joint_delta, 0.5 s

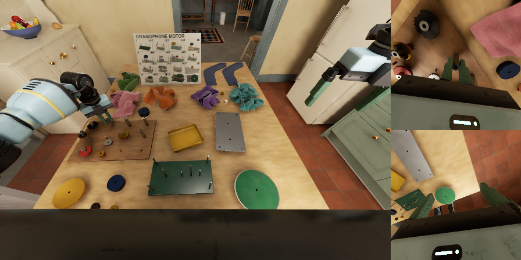R joints 126 65 -77 107 102 -111 55, 440 -362 309, -1 -1 -100, -17 -99 1, 110. L joints 94 45 -69 59 -105 88 -126, 607 430 56, 0 0 -100, 67 -74 0, 15. Torso joints 430. Base. Head 0 52. Camera 177 0 532, 62 0 -79, 0 -100 0

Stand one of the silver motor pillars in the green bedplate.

R500500500500500500500500 L527524509569510550563494 B500500500
